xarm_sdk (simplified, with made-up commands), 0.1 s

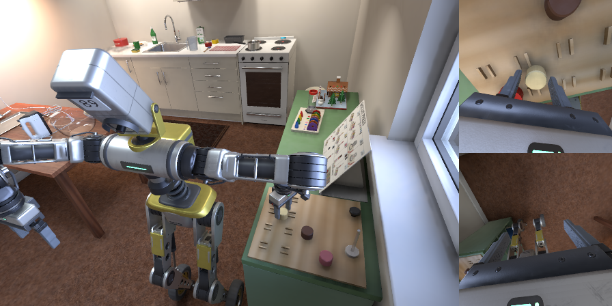R 373 -155 306, 0 0 -100, 0 -100 0, 110. L -98 427 41, 0 0 -100, 86 -51 0, 55. Base. Camera 574 515 831, -74 -32 -59, -32 94 -10
right.set_servo_cartesian([372.6, -154.8, 305.8, -179.9, 0.0, 0.0])
right.set_gripper_position(850)
left.set_servo_cartesian([-98.1, 427.5, 40.6, 180.0, -0.1, 59.3])
left.set_gripper_position(424)
base.move(0.0, 0.0, 0.0)

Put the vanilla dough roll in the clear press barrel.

left.set_servo_cartesian([-98.2, 427.4, 40.7, 180.0, 0.0, 59.3])
left.set_gripper_position(406)
base.move(-0.1, 0.0, 0.0)
